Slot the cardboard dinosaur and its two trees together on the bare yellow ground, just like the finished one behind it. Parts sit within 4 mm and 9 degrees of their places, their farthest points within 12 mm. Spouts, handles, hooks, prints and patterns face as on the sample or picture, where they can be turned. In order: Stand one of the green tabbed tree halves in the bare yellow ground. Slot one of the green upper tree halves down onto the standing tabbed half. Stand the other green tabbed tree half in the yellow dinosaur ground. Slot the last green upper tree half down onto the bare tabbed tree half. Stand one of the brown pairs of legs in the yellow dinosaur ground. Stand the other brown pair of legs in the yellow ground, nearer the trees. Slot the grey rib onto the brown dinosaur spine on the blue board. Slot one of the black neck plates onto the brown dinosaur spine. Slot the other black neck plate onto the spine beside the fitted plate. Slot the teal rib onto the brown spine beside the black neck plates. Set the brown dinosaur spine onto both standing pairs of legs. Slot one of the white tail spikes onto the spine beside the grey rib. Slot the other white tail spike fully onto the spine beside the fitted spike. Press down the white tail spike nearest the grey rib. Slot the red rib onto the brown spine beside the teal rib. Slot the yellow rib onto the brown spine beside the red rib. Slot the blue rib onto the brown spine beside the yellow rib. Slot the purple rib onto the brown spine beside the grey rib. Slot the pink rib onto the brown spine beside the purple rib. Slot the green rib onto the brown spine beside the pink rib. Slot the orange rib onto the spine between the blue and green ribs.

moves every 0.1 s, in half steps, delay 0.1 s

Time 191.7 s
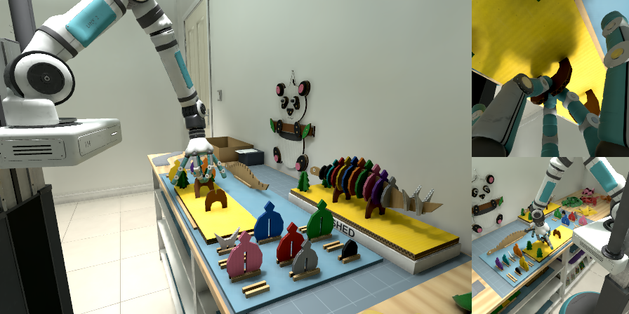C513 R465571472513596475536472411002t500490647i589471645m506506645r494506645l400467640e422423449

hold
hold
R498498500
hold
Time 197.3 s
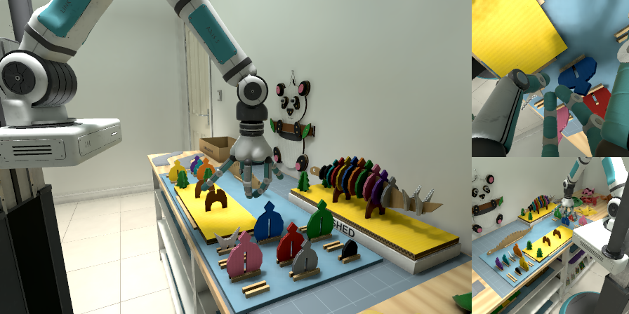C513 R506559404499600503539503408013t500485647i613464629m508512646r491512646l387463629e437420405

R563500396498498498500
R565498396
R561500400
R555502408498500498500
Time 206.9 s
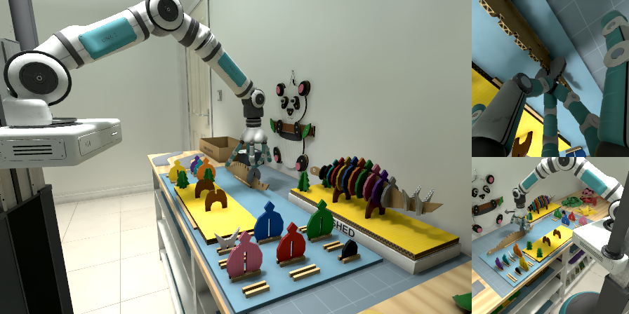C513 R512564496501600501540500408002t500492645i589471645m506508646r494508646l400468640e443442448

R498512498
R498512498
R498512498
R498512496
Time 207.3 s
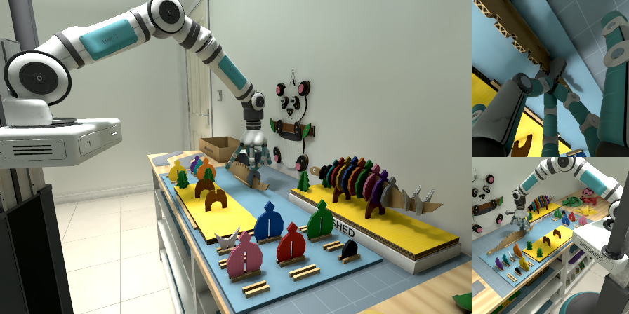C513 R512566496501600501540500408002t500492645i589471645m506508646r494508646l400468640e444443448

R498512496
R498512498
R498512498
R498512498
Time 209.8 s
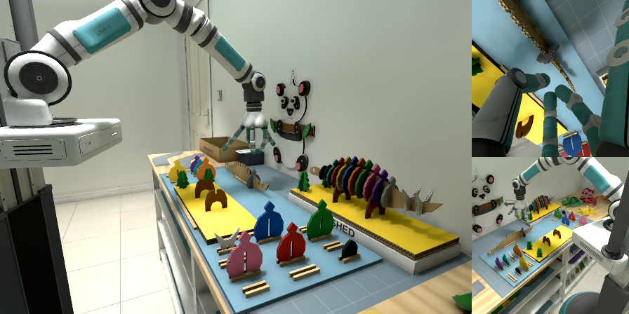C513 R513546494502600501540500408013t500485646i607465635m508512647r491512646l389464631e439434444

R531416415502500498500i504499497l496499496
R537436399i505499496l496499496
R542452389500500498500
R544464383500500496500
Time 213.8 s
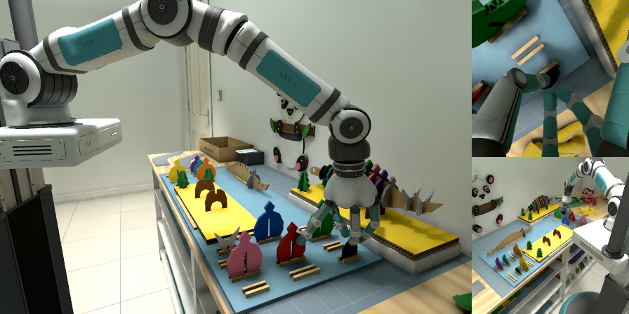C513 R558575379514599506540500408013t500485646i613464629m508512647r491512646l391465633e464460390

R498510500t500504500m497496500r503497500
R498506500
Rt500504500m497496500r503496500
Rt500504500m497495499r503496500
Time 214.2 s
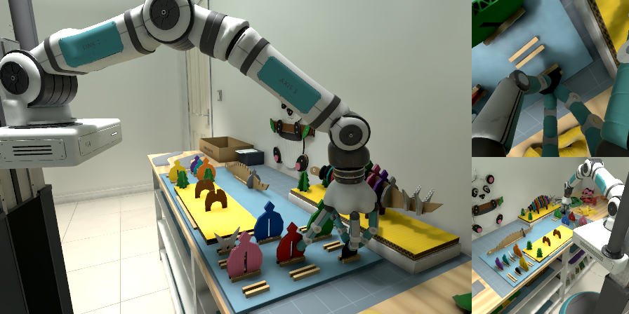C513 R558578379514599506540500408008t500488646i613464629m507510647r493510647l391465633e464461390

Rt500499500m499499499r503496500
Rt500504497i499500501m496495496r503496497l497499497
Rt500513491i496501503m491489491r508490491l499499499
Rt500522485i494502505m487484486r512485486l502500502
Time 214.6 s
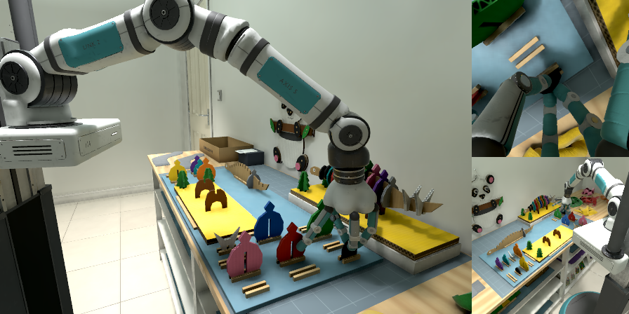C513 R558578379514599506540500408005t500488647i613464629m507508647r493508648l391465633e464462390

R498496500t500522485i494502505m487483486r513484486l505501504
R498486500i494502505r512485487l506502505
R498474500t500520486i494502505l506502504
R498452500i494502504l504502503
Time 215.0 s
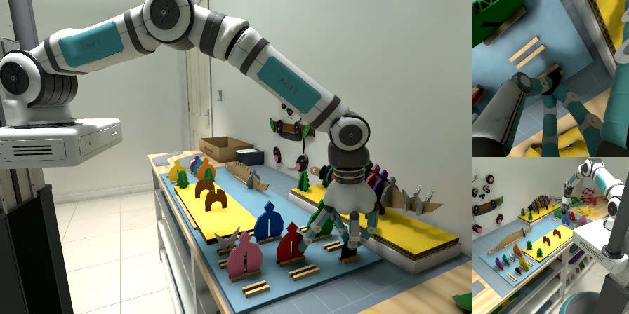C513 R558577379514599506540500408002t500491645i606466635m506507646r494507646l395466636e464461390

R498432500i494502504l503501502
R494412508i493502504l505502503
R489402520i493502504m487483486
R479408547i493502504l505501503
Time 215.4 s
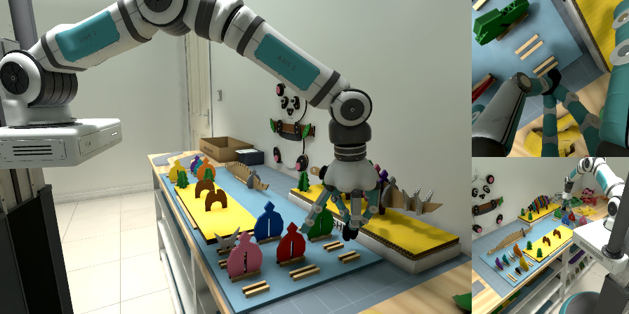C513 R558564380514599506540500408002t500491645i599468640m506507646r494507646l400468640e461452391

R468426575i494502503l505501503
R459448599
R454468612i496501502
R450486618
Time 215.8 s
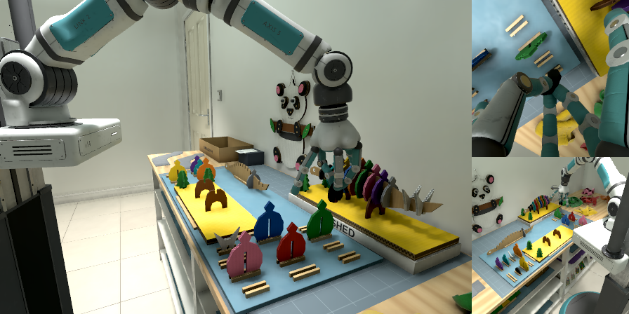C513 R552548395515599506540499408002t500491645i591471644m506507646r494507646l406469643e453437399

R450496618
R450504618
R450508618
R450510618
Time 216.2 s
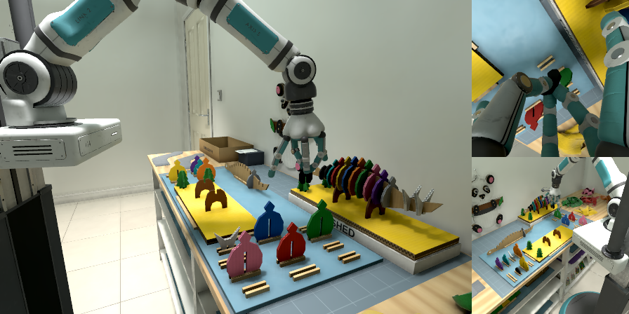C513 R541546421515599505540499408002t500491645i589471645m506507646r494507646l407470644e447429411

R450508616
R450508616
R450508616
R450508616m487483485r512486488
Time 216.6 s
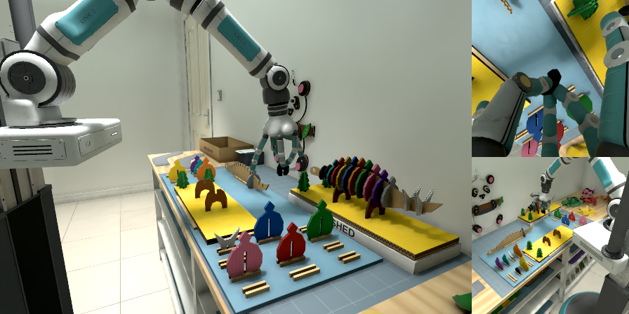C513 R530549448514599505540499408002t500491645i589471645m506507646r494507646l407470644e442426422

R450508616
R450510616
R450508616
R452508616
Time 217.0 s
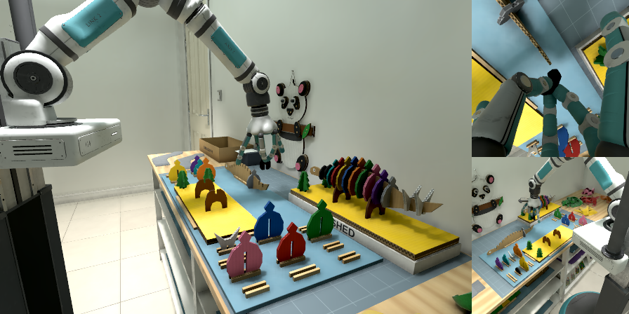C513 R520551474514599505540499408002t500491645i589471645m506507646r494507646l407470644e438427434

R450508616
R450508616
R450508616
R450508616
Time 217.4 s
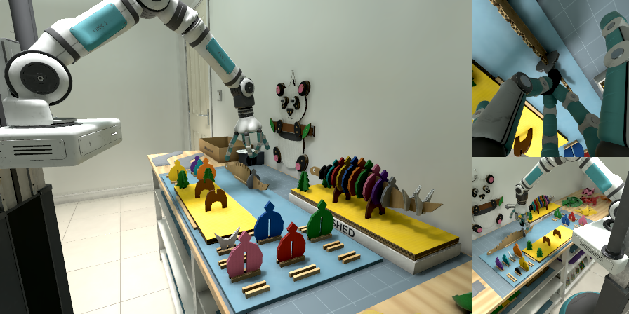C513 R509554500514599505540499408002t500491645i589471645m506507646r494507646l407470644e435431446

R450508616
R450508616
R452508616
R454512610
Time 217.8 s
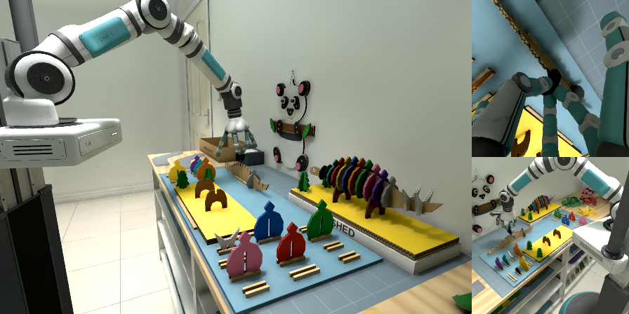C513 R498556526514599505540499408002t500491645i589471645m506507646r494507646l407470644e431439459

R457518599
R466528575
R477536547m486483485r512487489
R489534520
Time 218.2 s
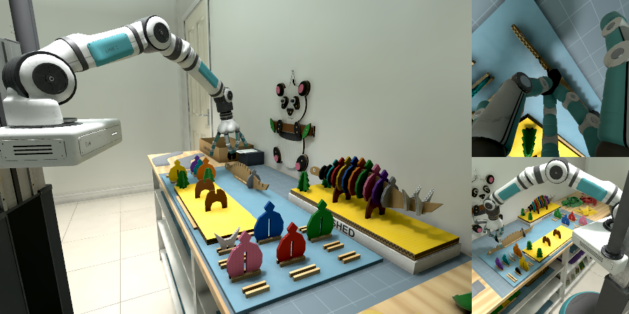C513 R489561548514599505540499408002t500491645i589471645m506507646r494507646l407470644e428451471

R496524504
R498510498
R498502498500500500500
hold
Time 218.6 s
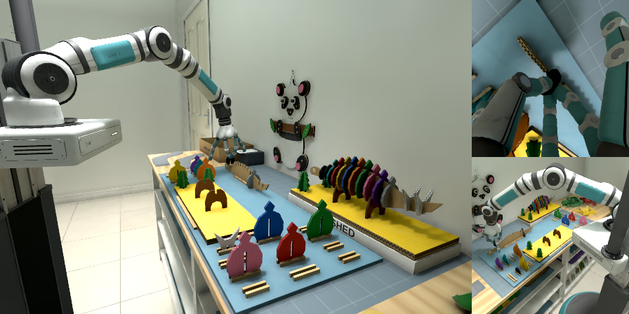C513 R488567551514599506540499408002t500491645i589471645m505507646r494507646l407470644e428456473

hold
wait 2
R500496496
hold
R498496496
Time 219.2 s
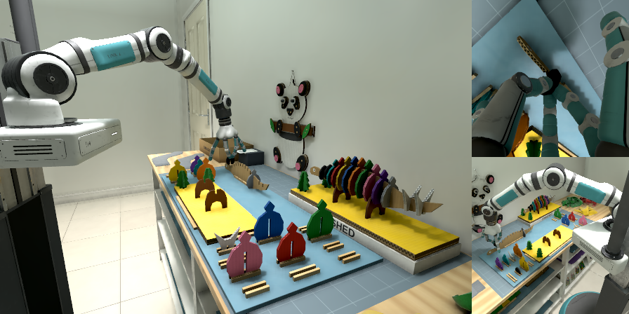C513 R488567551514599505540499408002t500491645i589471645m505507646r494507646l407470644e428456473

Rm486482484
hold
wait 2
R500498498502502500500
R500500498
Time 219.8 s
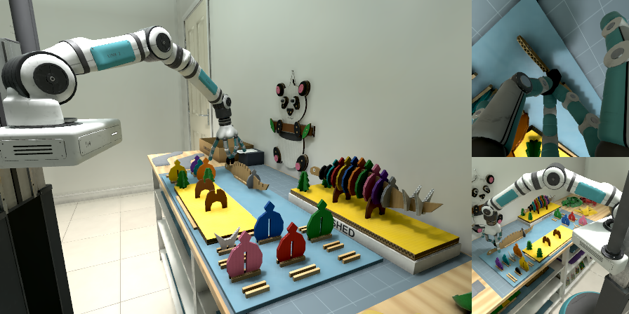C513 R488567551514599505540499408002t500491645i589471645m505507646r494507646l407470644e428456473

R500502496502502500500
hold
R498500498
R498500498
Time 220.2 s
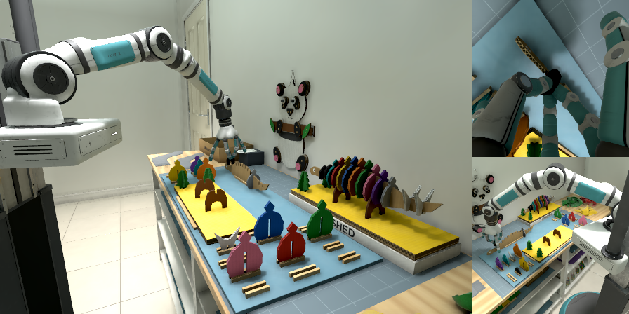C513 R488567551514599506538501408002t500491645i589471645m505507646r494507646l407470644e428456473

R498504498t499520486m485482484r511488490
R498504498
R498506498
R498506498
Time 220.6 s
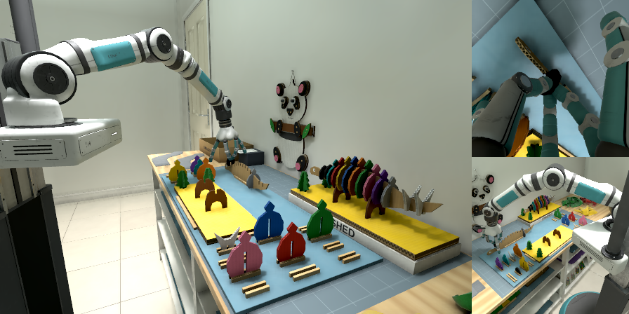C513 R488569551514599506538501408002t500491645i589471645m505507646r494507646l407470644e428457473

R498506498
R496506500
R496506500
R496508500
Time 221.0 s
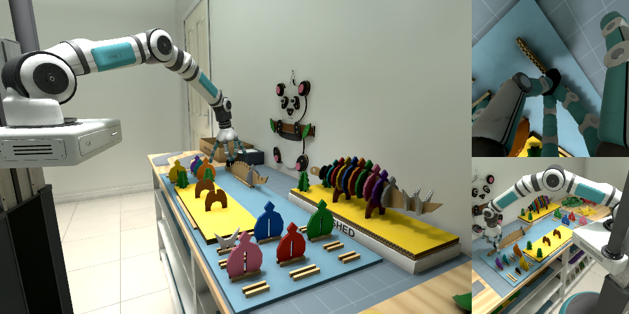C513 R488570552514599506538501408002t500491645i589471645m505507646r494507646l407470644e429458474

R498510500
R498512500
R498512498
R498510498
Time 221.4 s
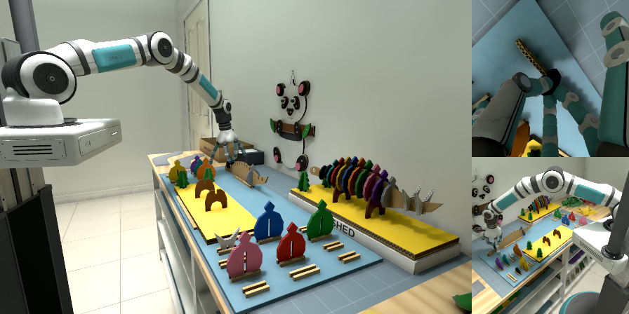C513 R488572552514599506538500408002t500491645i589471645m505507646r494507646l407470644e429460474

R498510496t499520486m485481483
R498512496
R498512496
R498512498
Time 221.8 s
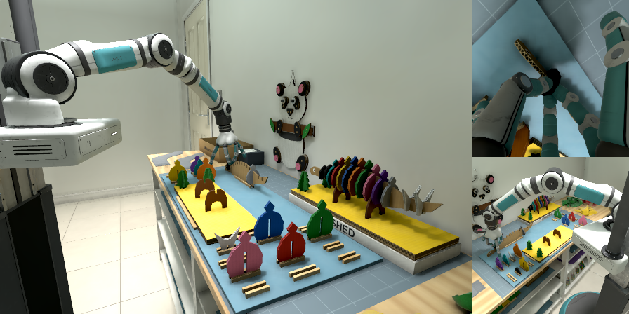C513 R488574552514599506539501408002t500491645i589471645m505507646r494507646l407470644e429461475

R498512498500500502500
R498510496
hold
hold
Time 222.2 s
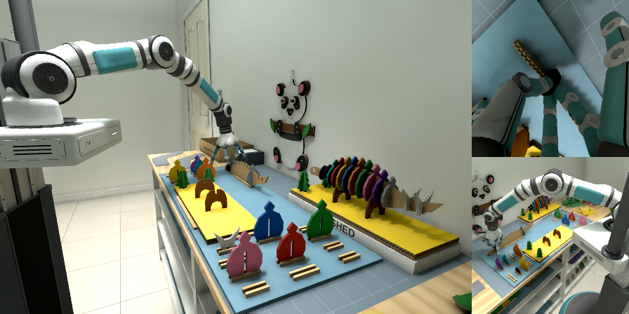C513 R488576552513599507539501408002t500491645i589471645m505507646r494507646l407470644e429463475

R498502496
R500496494t499515490m488485487r509491493
R500492494t500505497m496495496r503497498
R500490494t500499500m500501500r500501500
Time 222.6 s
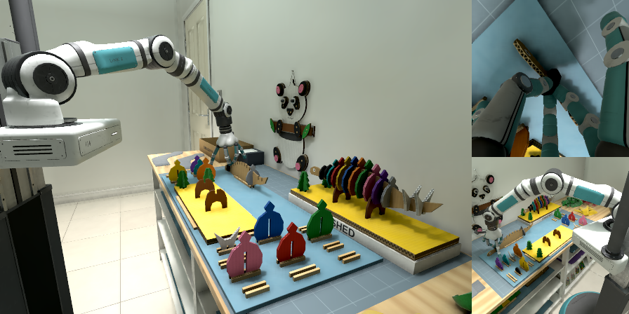C513 R488576552513599506539501408002t500491645i589471645m505507646r494507646l407470644e429462475

hold
R500494498t500500499m500500499r500500499
R498488498t500500499m500500499r500500499
R498480496t500498499m501501499r499502499
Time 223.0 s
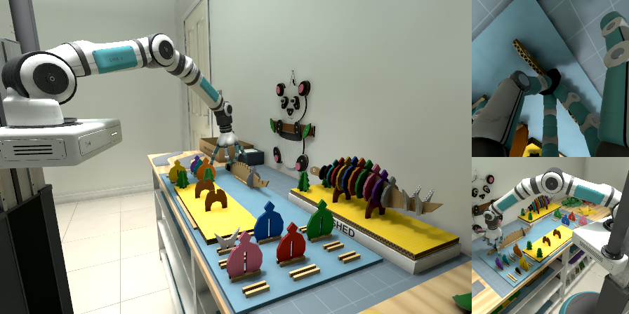C513 R489574551513599506539501408006t500489646i589471645m507509646r493509647l407470644e430461474

R498476498m501501500
R498478496r499501500
R502482490i504499498m501502500r499501500l496499498
R503488484t500499501i513496492l489497493
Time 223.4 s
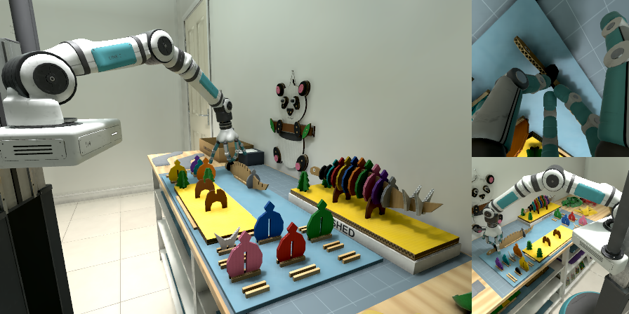C513 R488570551513599506539501408010t500487645i589471645m508510646r492511646l407470644e429458474

R503496482i518494489m501502500l486496490
R502500486i516495490r500501501l487496491
R500502492t500499501i512496491l491497492
R498506498i507498494l494498494
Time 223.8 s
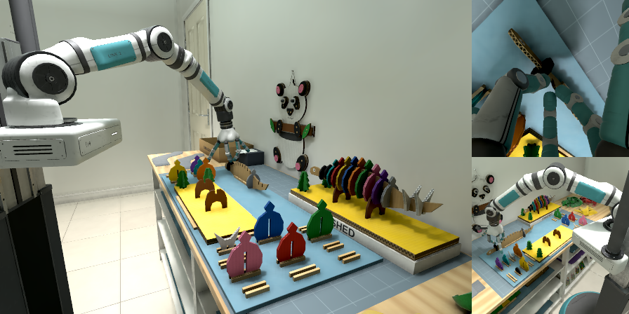C513 R489570548513599507539501408013t500486646i607465634m509512646r491512646l392465634e429456472

R496508502l496499496
R494508504i503499497l496499496
R496510502
R496512500t500498501
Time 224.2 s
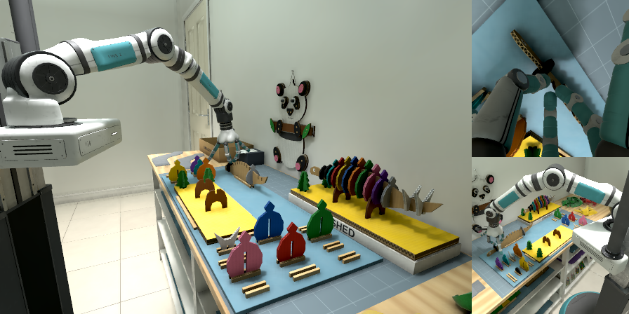C513 R489572549513599507539501408012t500487646i611464631m509512646r491512647l392465633e429457473

R498514498
R498516498t500497502
Rt500496502
Rl496498496
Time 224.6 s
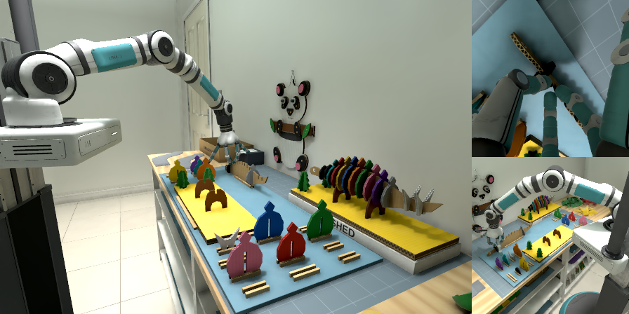C513 R489574550513599507539501408011t500489645i611464631m509512646r491512647l392465634e430459473

Rt500494504
Rt500493504
Rt500492504
R498500496t500491504
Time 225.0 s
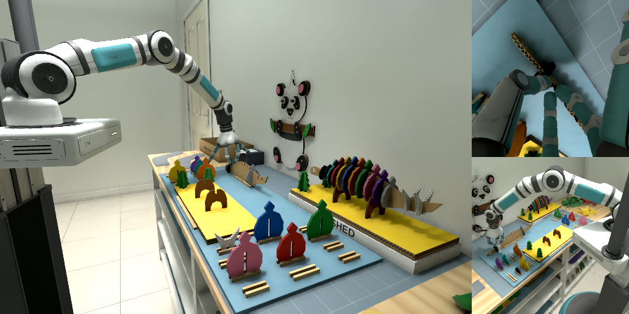C513 R489573550513599507539501408011t500489645i611464631m509512646r491512647l391464633e430459473

R496488496t500491504l496499496
R494468496t500492504
R488448494t500499501
R468444489t500504498i503499497
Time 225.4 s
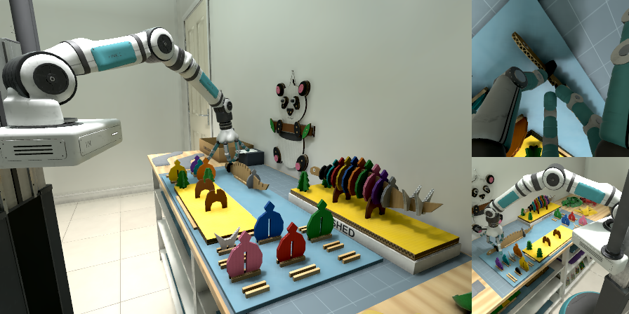C513 R488569549513599506539501408017t500480649i611464631m509512646r491512647l391464633e429457473

R445454482498500502500
R425470476496498504500t500504498
R411486473496498506500
R405496471496500506500
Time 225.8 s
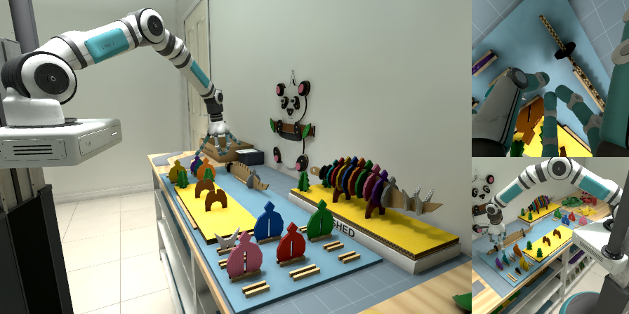C513 R475561545511599505539500408014t500484647i611464631m509512646r491512647l391465633e423445470

R403500471496500508500
R403502471496498508500
R405504471496498508500
R403504471496500508500
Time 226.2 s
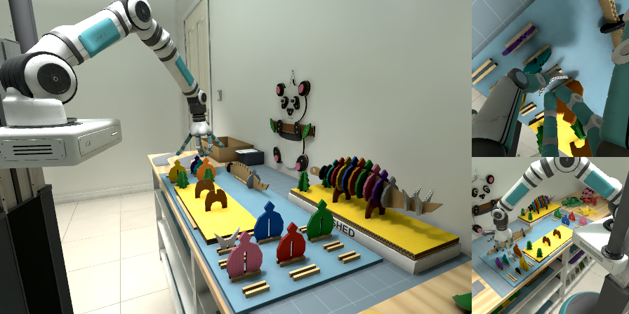C513 R454562539506600503540500408013t500485647i611464631m509512646r491512647l391465633e415435468

R405504471496500506500
R409508471498500506500
R415516475498500506500
R435528480
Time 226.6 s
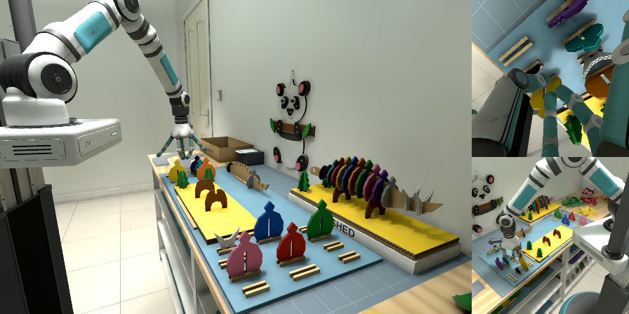C513 R434564533502600501540500408013t500485647i611464631m509512646r491512647l391465633e407429466

R458534487
R480532491
R494522496500500502500
R500510498
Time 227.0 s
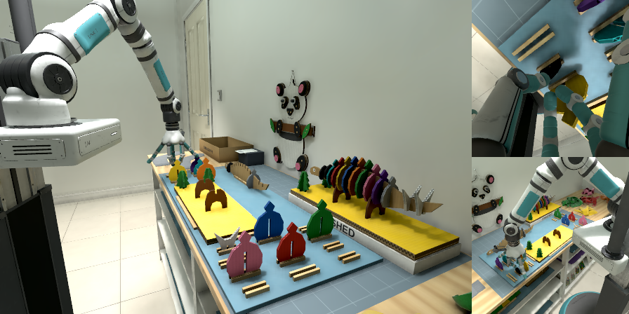C513 R426571531501600500540500408013t500485647i611464631m509512646r491512647l391465633e403430468

hold
R500498498
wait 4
R500500498
hold
hold
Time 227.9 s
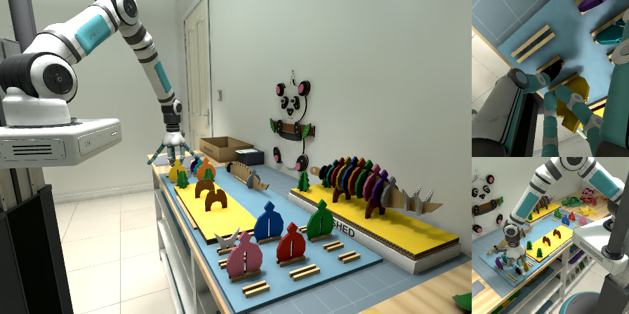C513 R426572531500600500540500408013t500485647i611464631m509512646r491512647l391465633e404431469

hold
R498502500500498500500
R498508500
R498516498
R498520498
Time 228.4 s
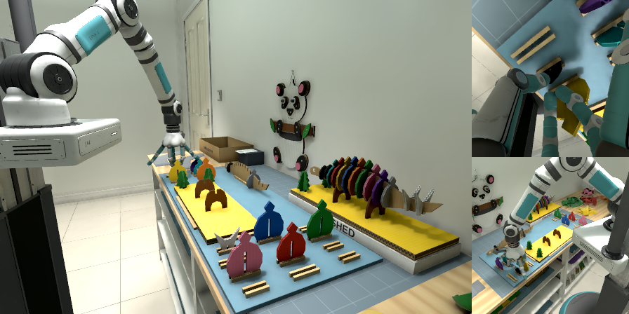C513 R426573532500600500541500409013t500485647i611464631m509512646r491512647l391465633e404432470

R500518498
R500514498t500502500i501499498m500499501r501498500
R500510498t500505500m498497501r503496500
R498506498t500505500m497496500r503496500
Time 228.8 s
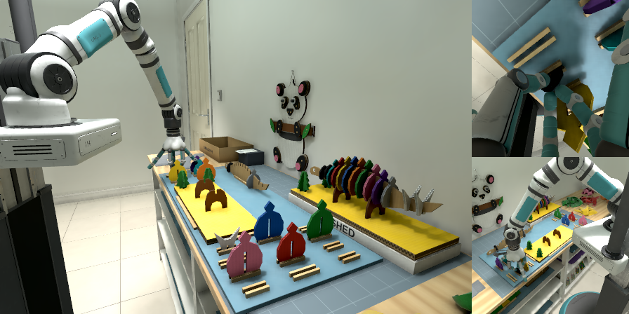C513 R426577532500600500541500409013t500485647i611464631m509512646r491512647l391465633e405435472

Rt500505500m496495500r504495500
Rt500502500m496495499r502498500
Rt500502499i504499496m498498499r502498499
Rt500510493i503500498m494492493r506492493l498499498
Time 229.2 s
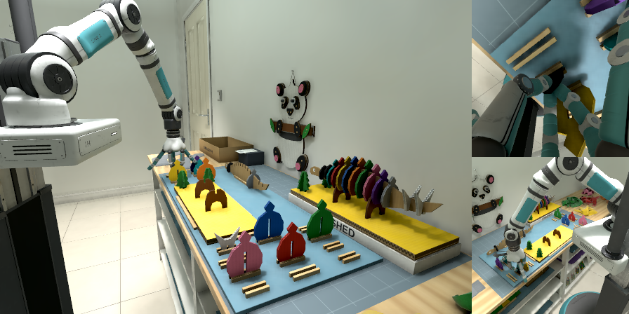C513 R426578532500600500541500409006t500489648i609464633m507509648r493509648l391465633e405435472

Rt500519487i500501500m489486488r511486488l501500500
R500498498t500524483i497501503m487483485r514482485l504501503
R500496498t500522484i494502505r513483486l505502504
R500488498i494502505l504501503
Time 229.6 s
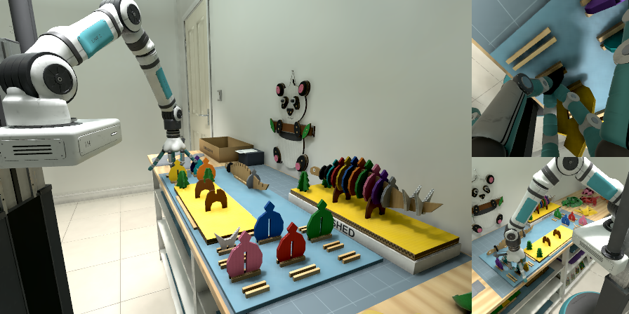C513 R426578532500600500541500409002t500491646i608465633m506508646r494507647l395466636e405435472

R500478498i494502505l502501501
R500460498i495501503
R502446498
R518438501
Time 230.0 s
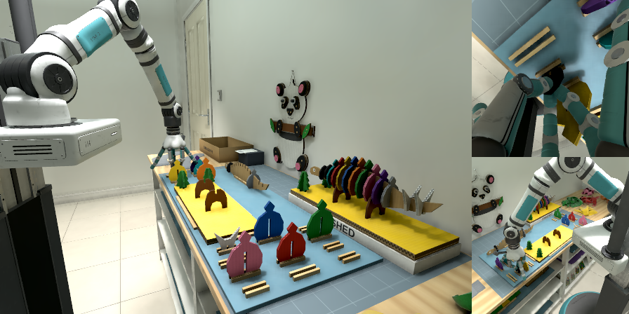C513 R426574532500600500541500409002t500492646i601467639m506508646r494508647l403468642e404432470

R538440507
R562454514
R583468517
R593484517
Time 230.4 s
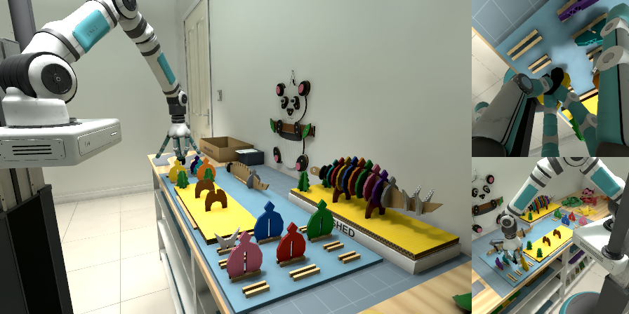C513 R434562534500600500541500409002t500492646i595469643m506508646r494508647l404469643e406428465

R595494519
R595500519t500521485m488484487r513483485l496499497
R595502519
R595502517
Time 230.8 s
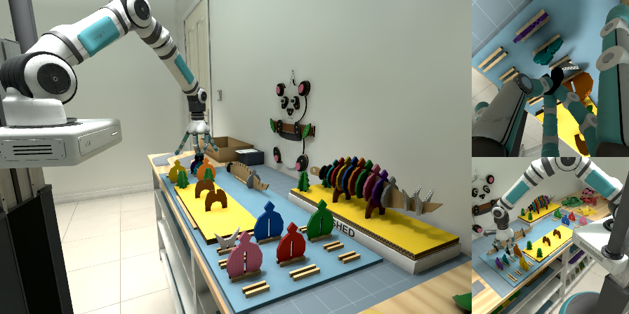C513 R455560538500600500541500409002t500492646i595469643m506508646r494508647l404469643e416435467

R593502517
R593502519
R589502519
R577504516
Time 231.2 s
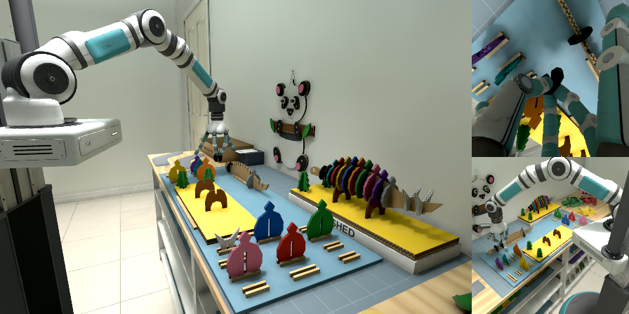C513 R476561543499600500541500409002t500492646i595469643m506508646r495507646l405469643e426447470

R558506510
R534508505
R516510501
hold
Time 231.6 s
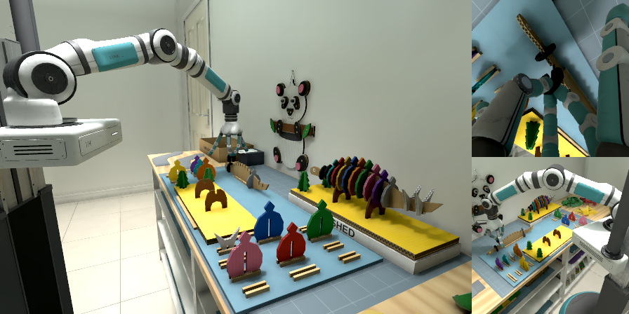C513 R490563546500600500541500409002t500492646i595469643m506508646r495507646l405469643e433459471

R498500498
R498498498
hold
hold
